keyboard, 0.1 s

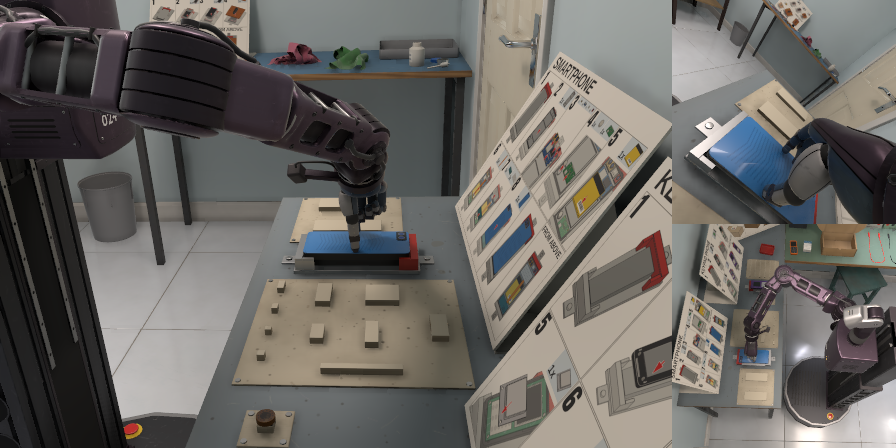R 15 390 824, 2 100 0, 7 0 100, 29, tips 13 11 105, 12 69 106, 5 36 62, -8 34 56, -18 32 50. Base. Camera 1234, -1 41 91, 100 4 0

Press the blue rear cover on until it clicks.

> d1 r3
